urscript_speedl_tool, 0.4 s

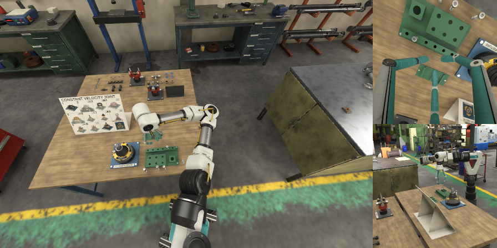R -217 834 429, 1 100 0, -100 1 -1, 32, tips 0 -23 199, 19 11 200, -20 11 200. Base. Head -76 56. Camera 989, 0 83 55, 100 0 0

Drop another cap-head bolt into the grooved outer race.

speedl(in_tool([-0.005, -0.096, 0.035, 0.01, -0.01, 1.01]), a=5)
rq_move(208)
set_thumb([0.000, 0.000, 0.000])
set_index([0.000, 0.000, 0.000])
set_middle([0.000, 0.000, 0.000])
set_base([0.000, 0.000, 0.000])
set_head([0.00, 0.00])
